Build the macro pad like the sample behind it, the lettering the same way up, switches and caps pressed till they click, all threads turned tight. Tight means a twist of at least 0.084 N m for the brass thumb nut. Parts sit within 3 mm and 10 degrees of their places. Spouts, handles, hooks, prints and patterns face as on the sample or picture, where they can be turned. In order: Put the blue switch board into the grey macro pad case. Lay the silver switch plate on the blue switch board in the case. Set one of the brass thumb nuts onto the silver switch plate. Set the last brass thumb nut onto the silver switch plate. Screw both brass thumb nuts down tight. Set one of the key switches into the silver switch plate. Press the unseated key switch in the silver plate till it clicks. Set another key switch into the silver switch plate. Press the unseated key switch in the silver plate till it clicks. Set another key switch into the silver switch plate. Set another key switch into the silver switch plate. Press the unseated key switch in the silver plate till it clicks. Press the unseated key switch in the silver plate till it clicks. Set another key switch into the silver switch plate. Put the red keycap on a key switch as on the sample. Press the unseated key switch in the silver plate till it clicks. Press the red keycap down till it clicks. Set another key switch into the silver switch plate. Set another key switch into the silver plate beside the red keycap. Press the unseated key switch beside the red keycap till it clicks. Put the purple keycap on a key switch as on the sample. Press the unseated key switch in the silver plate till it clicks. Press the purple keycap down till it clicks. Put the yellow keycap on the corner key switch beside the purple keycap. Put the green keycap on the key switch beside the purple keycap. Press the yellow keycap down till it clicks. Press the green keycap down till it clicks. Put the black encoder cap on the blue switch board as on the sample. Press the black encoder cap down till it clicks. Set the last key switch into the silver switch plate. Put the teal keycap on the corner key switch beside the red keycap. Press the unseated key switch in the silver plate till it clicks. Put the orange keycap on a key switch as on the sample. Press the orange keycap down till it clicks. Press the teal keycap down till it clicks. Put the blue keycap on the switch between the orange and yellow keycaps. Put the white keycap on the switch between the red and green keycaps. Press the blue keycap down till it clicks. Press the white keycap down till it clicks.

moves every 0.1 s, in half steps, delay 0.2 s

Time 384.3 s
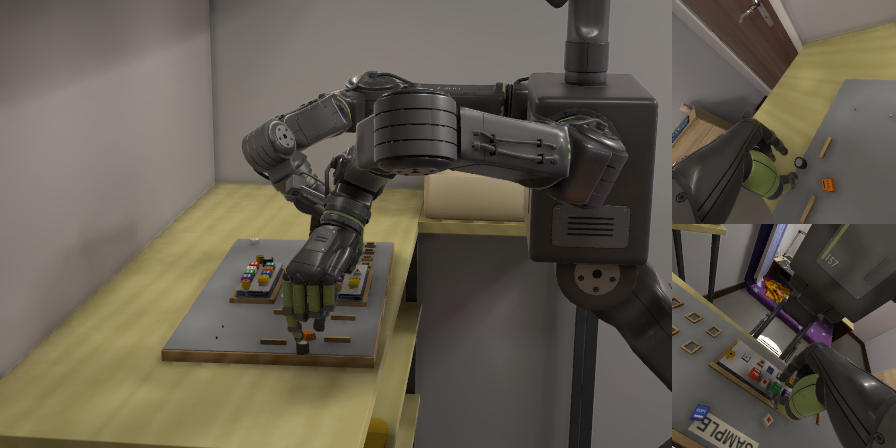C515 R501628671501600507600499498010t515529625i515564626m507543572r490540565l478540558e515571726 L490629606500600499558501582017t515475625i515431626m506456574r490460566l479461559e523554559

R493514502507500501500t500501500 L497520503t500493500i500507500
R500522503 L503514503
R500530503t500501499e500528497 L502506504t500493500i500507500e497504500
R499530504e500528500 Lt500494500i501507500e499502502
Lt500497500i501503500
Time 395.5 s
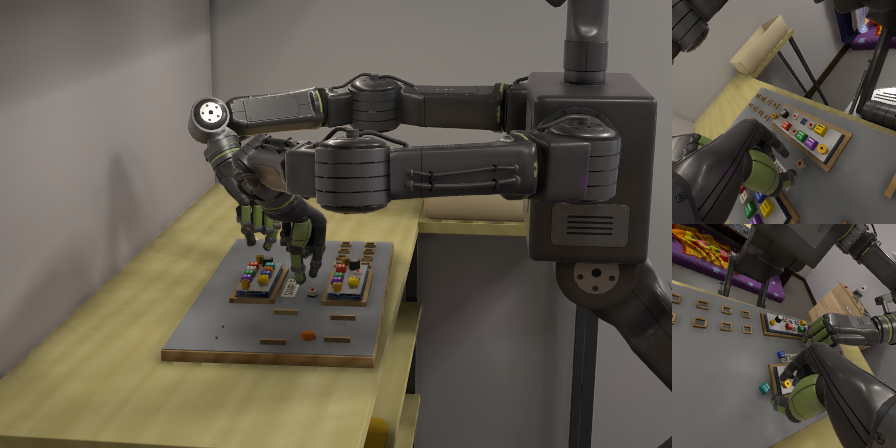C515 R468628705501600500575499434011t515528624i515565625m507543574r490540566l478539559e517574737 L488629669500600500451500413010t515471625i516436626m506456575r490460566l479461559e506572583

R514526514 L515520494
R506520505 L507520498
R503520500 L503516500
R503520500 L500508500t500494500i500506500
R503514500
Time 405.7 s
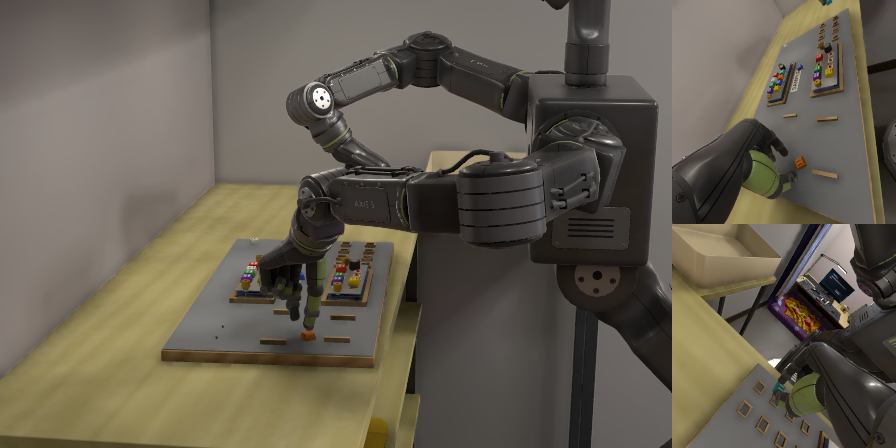C515 R514622736501600504600499509002t515535624i516559626m507545565r490542558l478541552e542559776 L488629619500600500551500414014t515473624i515433625m506456574r490460566l479461559e544570539

hold
L510506506500502500500
L517516511
L514522509500502500500
L507520504t500495500i500505500
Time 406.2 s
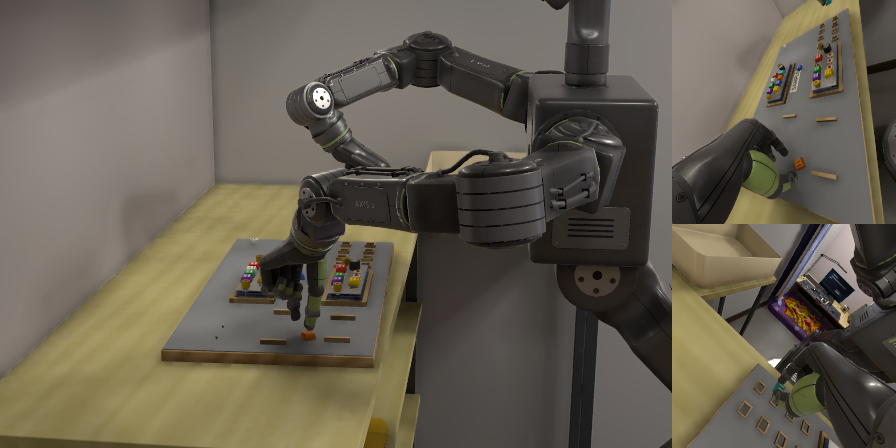C515 R514622736501600504600499509002t515535624i516559626m507545565r490542558l478541552e542559776 L488630620500600500550500414014t515473624i515433625m506456574r490460566l479461559e544570540

L502514501
L502506501t500495500i500505500
L502502501t500495500i500505500
Lt500496500i500505500
Lt500496500i501506500
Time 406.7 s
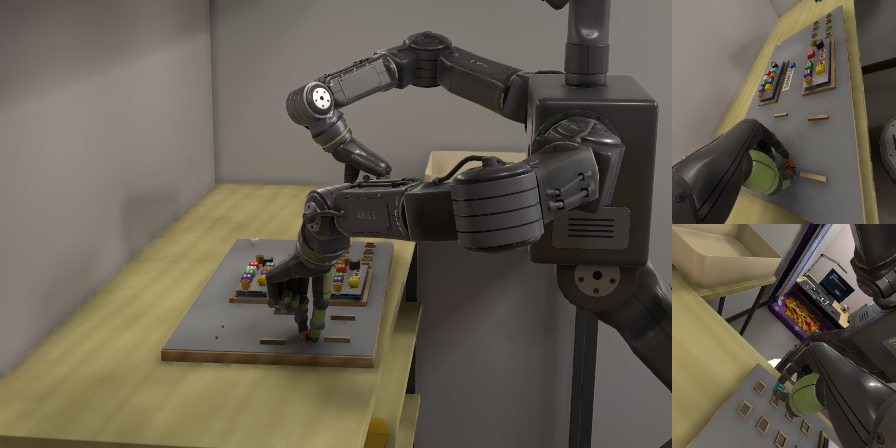C515 R514622736501600504600499509002t515535624i516559626m507545565r490542558l478541552e542559776 L490635621500600500550500413007t515469624i515437626m506457574r490460566l479461559e543571540

L501498498t500498499i500504499
L503492497t500494498i501508497m500500498r500500498l500500499
L503482500t501493498i502508497m500500497r500500497l501500497
L505476512500496500500t501491498i501508498m500500497
L509478523500490500500i501507498m500500497r500500497l501500497
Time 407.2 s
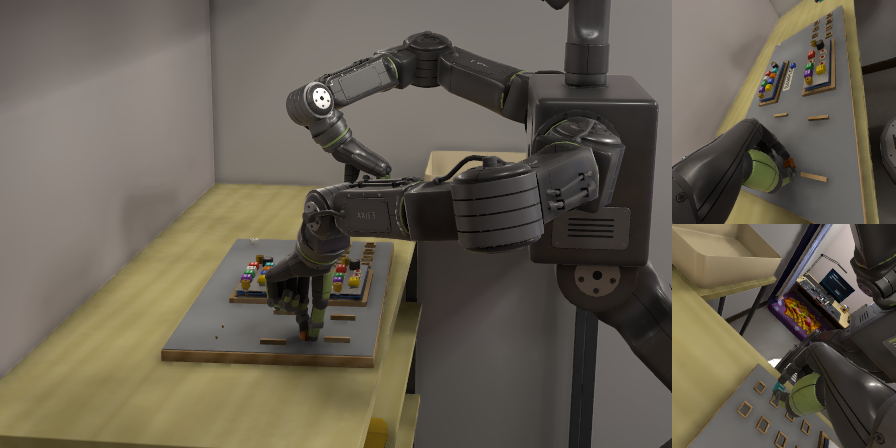C515 R514622736501600504600499509002t515535624i516559626m507545565r490542558l478541552e542559776 L490634621500600500550500413003t515466624i516441626m506456574r490460566l479461559e544571540

L513478534500482500500m500500497r500500497
L517476545500476500500m500500497r500500497l500500498
L519478555500474500500
L521480562500470500500m500500497r500499498l500499498
L524482567500466500500
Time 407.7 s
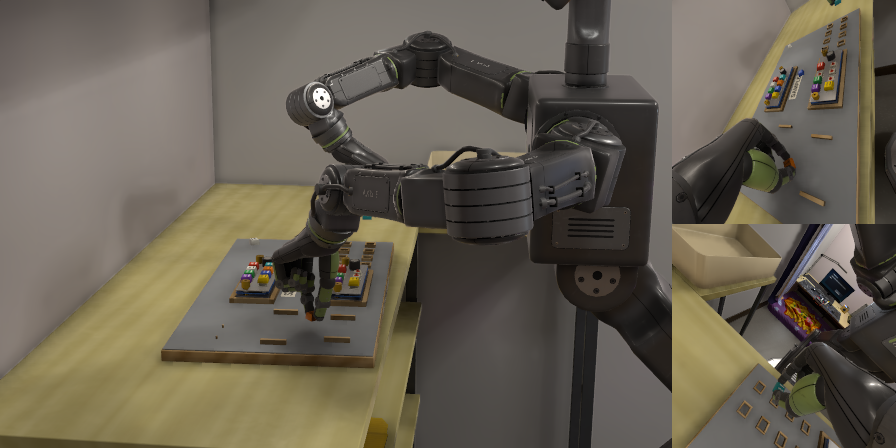C515 R514622736501600504600499509002t515535624i516559626m507545565r490542558l478541552e542559776 L492629628500600499560500420002t515466625i516441626m506456569r490460561l479461555e540569542

L526482571500464500500e428476565
L528482578500460500500m500499498r499499498l500499499
L529484584500456500500
L532488589502454501500
L534490594502452501500
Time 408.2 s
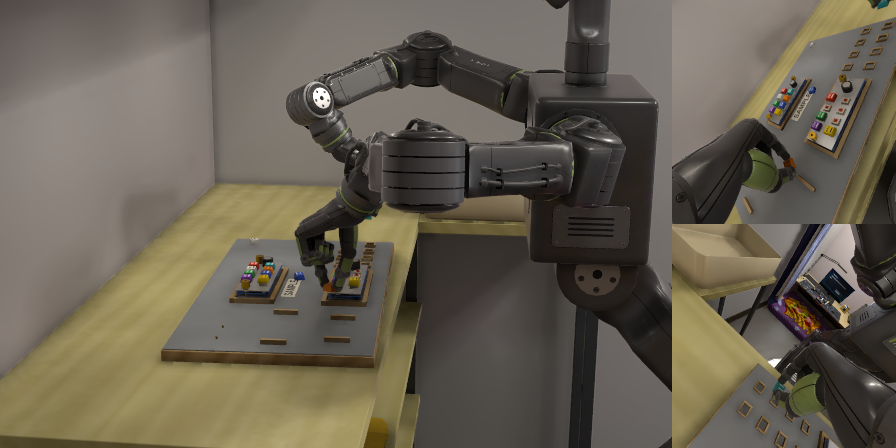C515 R514622736500600504600499509002t515535624i516559626m507545565r490542558l478541552e542559776 L498624647499600499583500444002t515466625i516441626m506456566r490459559l479459553e522564557

L531494588500456500500e440484650
L527498577500460500500e461488637
L520500554500470500500e481498601
L516506534500482500500e490506565
R501498496 L507512514500492500500e496508530
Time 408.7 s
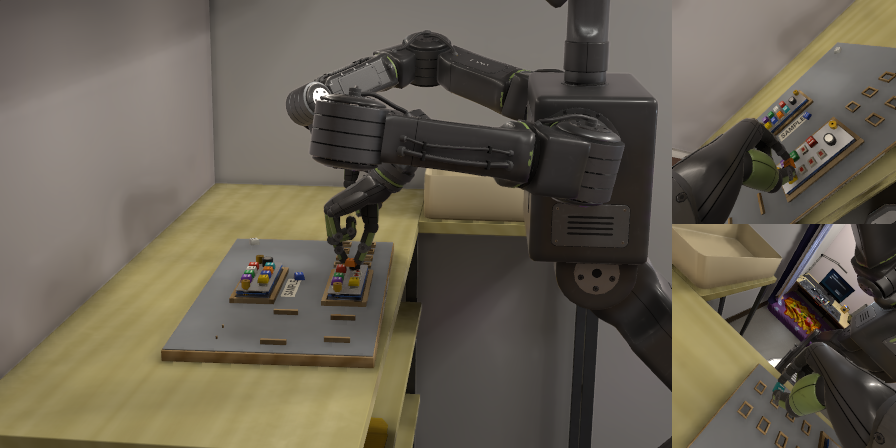C515 R514622736501600504600499509002t515535624i516559626m507545565r490542558l478541552e542558776 L505622670498600499598502482003t515466625i516441626m506455565r490459558l478459552e504560596

L502518501
L503514497
L503506497
hold
hold
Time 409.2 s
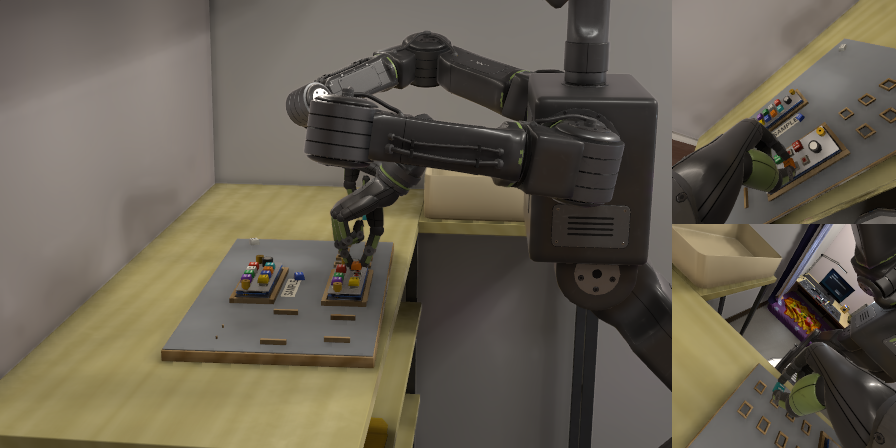C515 R514622736501600504600499509002t515535624i516559626m507545565r490542558l478541552e542559776 L507626675498600499600501490003t515466625i516441626m506455565r490459558l478459552e502562605

L501498498
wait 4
L501500496
hold
hold
hold
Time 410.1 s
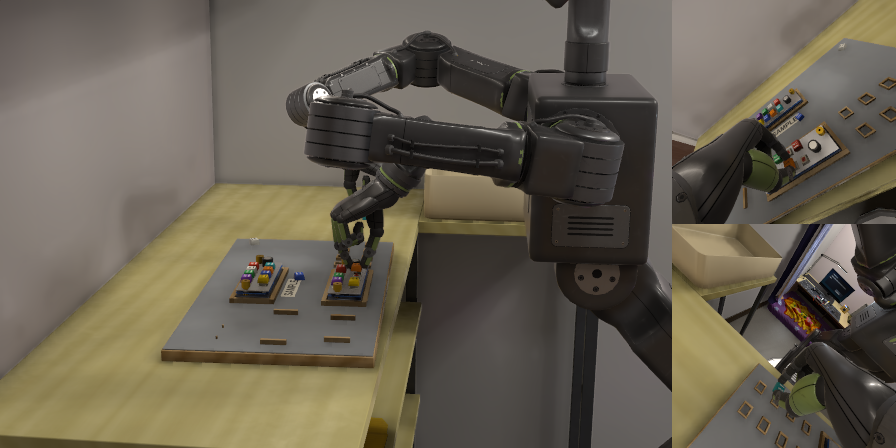C515 R514622736501600504600499509002t515535624i516559626m507545565r490542558l478541552e542559776 L507626675498600499600502490003t515466625i516441626m506455565r490459558l478459552e502563605

L503500497506500499500t502492498i501507498r500499500
L503504497508500499500
L501506496508502499500
L500506497
L501504498500500500500
L501502498t501494498i501505498
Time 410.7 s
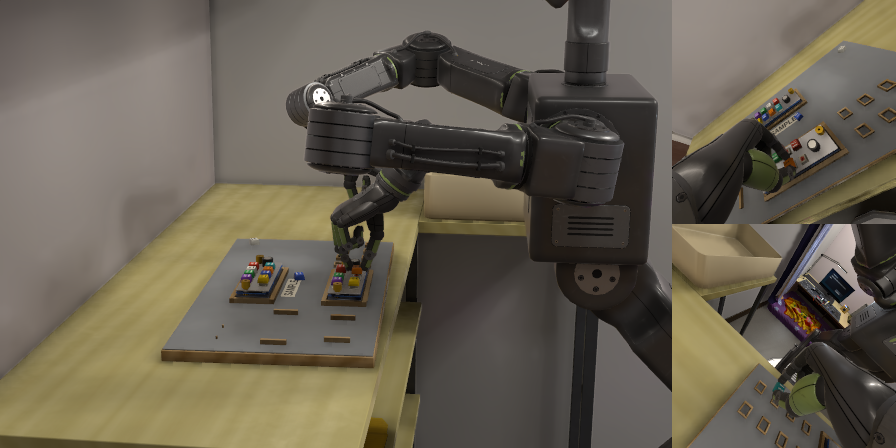C515 R514622736501600504600499509002t515535624i516559626m507545565r490542558l478541552e542559776 L507627675499600503599501490003t516465625i516441626m506455565r490458558l479459552e502564602

L501502498t500498499i500502499
Lt500501500i500499500
Lt500503500i500497500
Lt500505500i499495500
hold
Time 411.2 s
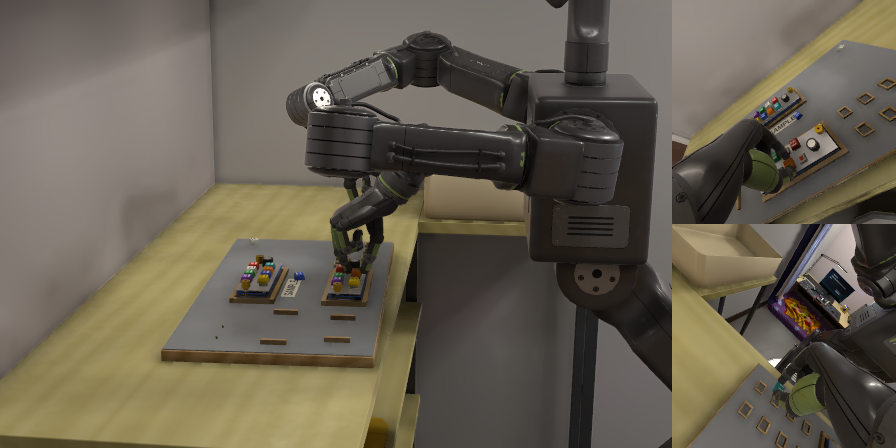C515 R514622736500600504600499509002t515535624i516559626m507545565r490542558l478541552e542559776 L507628675499600503599501490004t516466625i516440626m506455565r490458558l479459552e502565602

Lt500502500m500500502r500500502l500500502
Li500499500r500502503l501502503
Lt499499500i500501500m500502505r500503504l501502503
L503496497m500501504r500502504l500501503
L503494497l500501503
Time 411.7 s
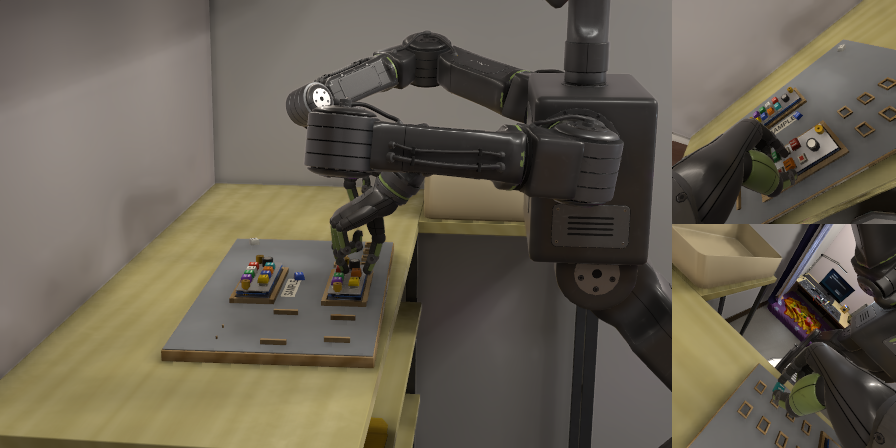C515 R514622736501600504600499509002t515535624i516559626m507545565r490542558l478541552e542559776 L507628675499600503599501490011t516471625i515435626m506455566r490458560l478459554e502565602

L503488497m500500502r500500502l500500502
L505484497503500500500m500500502r500500502l500500502
L516486493511500499500m500500502
L525490489515500497500m500500502r500499502l501500502
L520502491513500497500m500500502
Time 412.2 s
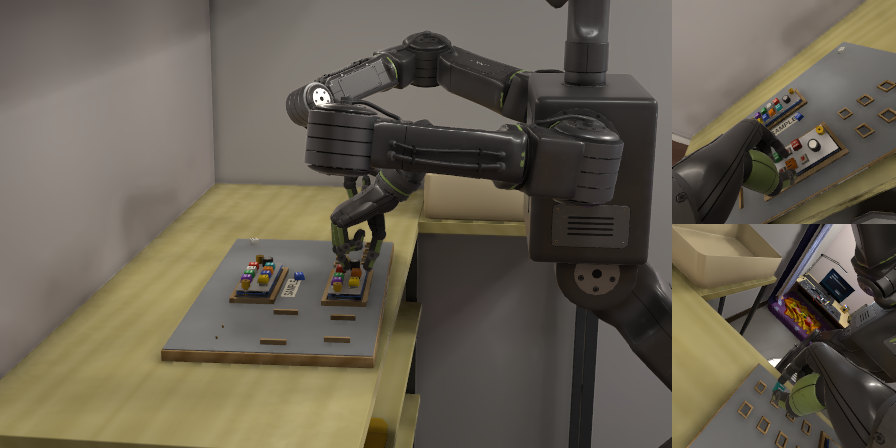C515 R514622736501600504600499509002t515535624i516559626m507545565r490542558l478541552e542559776 L507626675499600504599501490009t515470625i515436626m506457571r490461564l478461558e502564601

L511514496m500500502
L504524498
L504530498e497512503
L504530498
Li499497501
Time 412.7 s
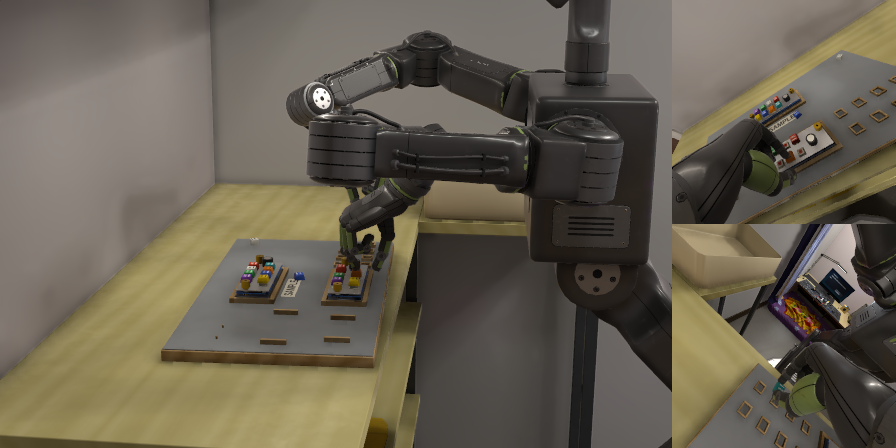C515 R514622736500600504600499509002t515535624i516559626m507545565r490542558l478541552e542559776 L510627674499599513599502490008t515470625i515438625m507457574r490460566l479461560e503567597

L508528499i499495502
L511524499i499494502
L511506499i499493502
L508490496498504493500i499493502
L498482493498514496500
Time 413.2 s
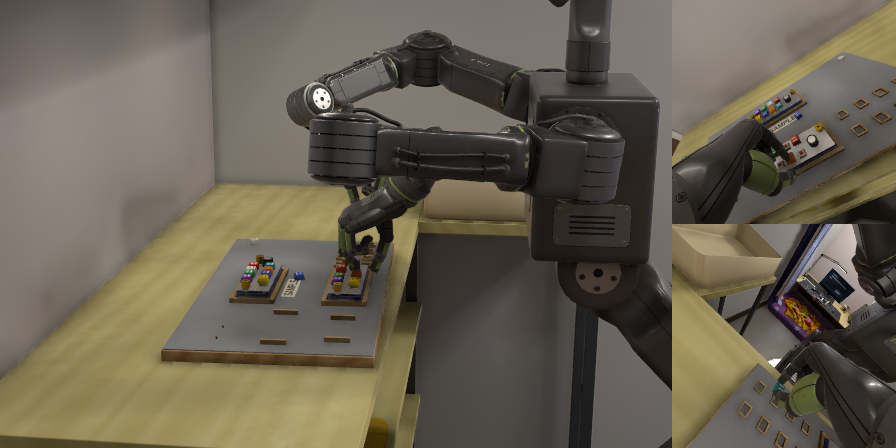C515 R514622736500600504600499509002t515535624i516559626m507545565r490542558l478541552e542559776 L510627674498599514599504490007t515470625i516440624m507457574r490460566l479461560e503566597

L489480485498526499500i500499500
L482484477499542502500i500502500
L478488471499554502500i500503500
L473488467499558502500e541492404
R501498496 L472490468499560502500i500501499e543490414
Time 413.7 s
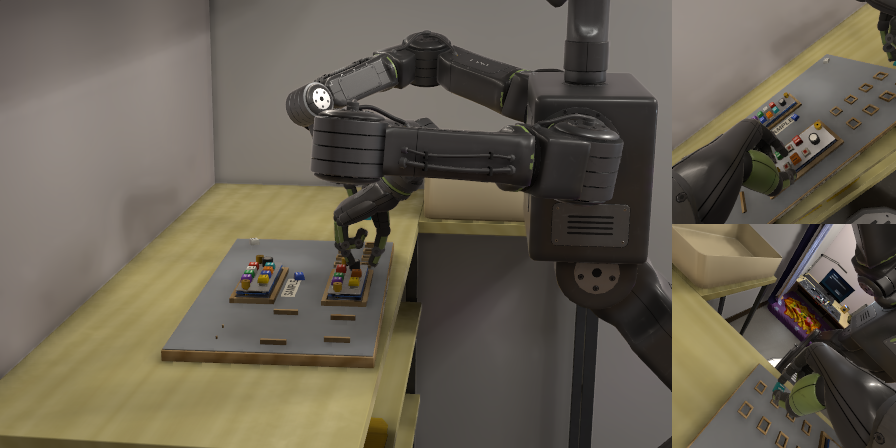C515 R514622736501600504600499509002t515535624i516559626m507545565r490542558l478541552e542558776 L509624671503599511596501471010t515470625i515434626m507457574r490460566l479461560e505564587

R500496479 L476492472496558502500
R499494457 L476492475497554503500
R497496432498502499500 L478492476499550502500
R493496411e456496450 L479492475499548502500
R492496397500502500500e449492434 L479494475500548503500
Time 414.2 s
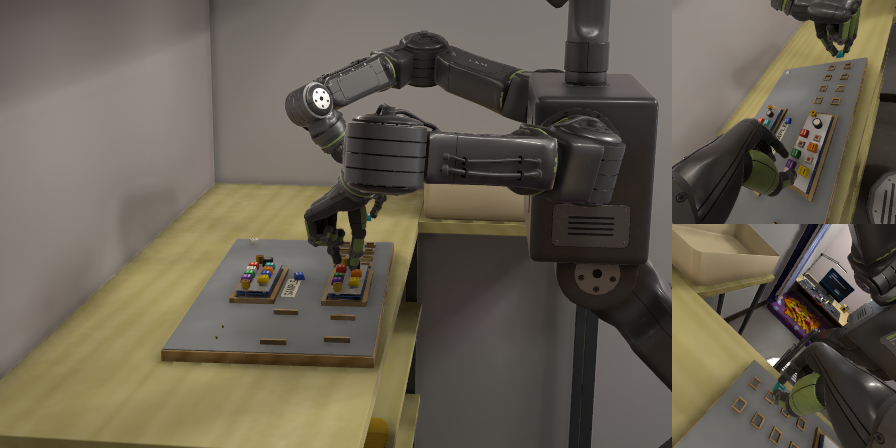C515 R514621732500600504600499509002t515535624i516559626m507545565r490542558l478541552e540558774 L502622663507600505566499425009t515470625i515436625m507457574r490460566l479461560e515562566

R491498389499504502500e446496424 L481494476500548503500
R491500386e450502422 L481496476499550504500
R493500390497502500500e454504417 L480496478499552504500
R492502400e462510421 L478496476500554503500
R494506414498502499500e471510429 L478496474500558503500
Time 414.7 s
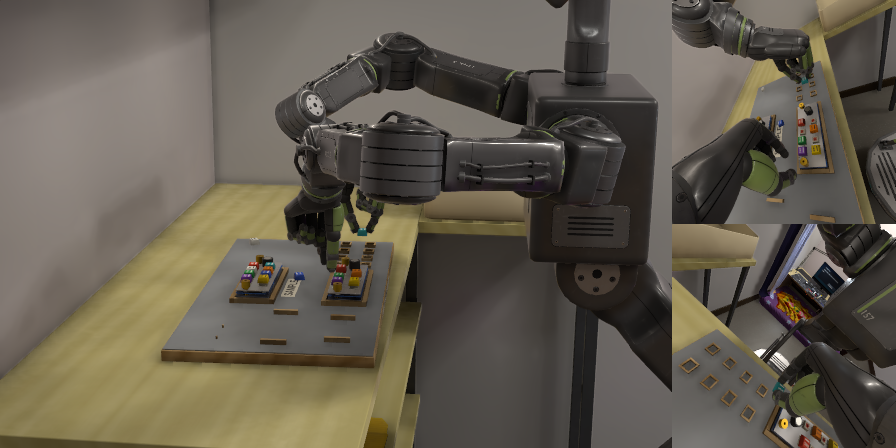C515 R511621703501600504600499506002t515535624i516559626m507545565r490542558l478541552e526558756 L496620656507600501527499404009t515470625i515436625m507457574r490460566l479461560e519564561

R497510438e481510448 L475496471499566504500
R499512460e489512467 L470496467501572506500
R500516482e494512485 L467496465502578504500
R501520498e497510495 L467498465502580504500
R502514504499500502500t500508497 L469498466502576504500
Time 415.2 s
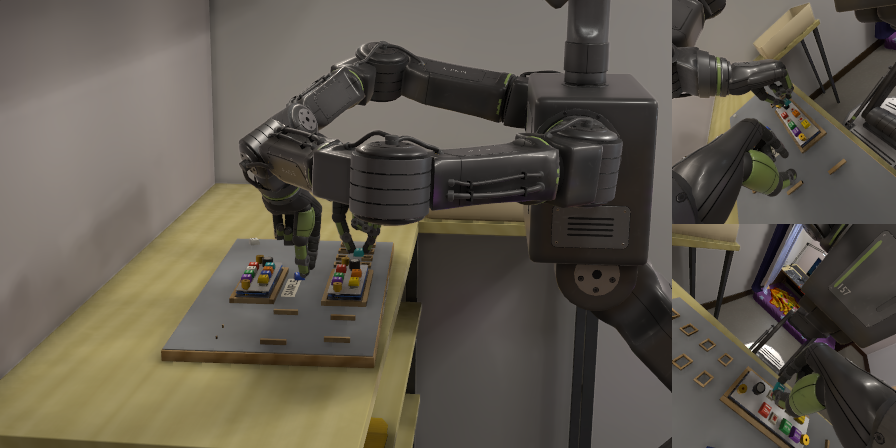C515 R509624682502600503600498505002t515535624i516559626m507545565r490542558l478541552e519560739 L488620648504600498469500405009t515470625i515436625m507457574r490460566l479461560e515570565

R503506503 L473498470502566504500
L482500477500548503500
L490500487500530503500
L495500493500516503500
R502498501 L500500497499506502500
